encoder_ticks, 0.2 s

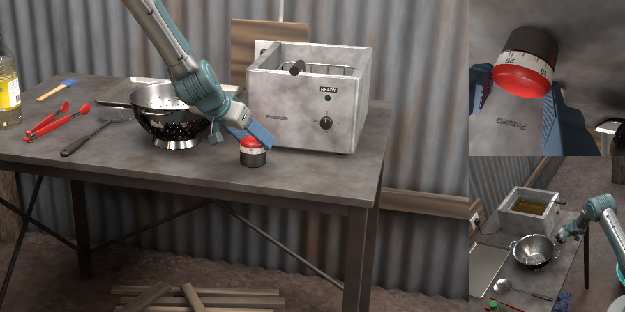R joints 2 60 89 117 21 -139, 792 48 856, 64 30 -71, -42 91 -1, 60. Torso joints 232. Camera 69 -1211 1422, 44 81 -39, 88 -48 0
2076,2725,3057,3379,2292,465,60,232

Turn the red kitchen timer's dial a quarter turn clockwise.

2076,2724,3057,3376,2291,469,82,232
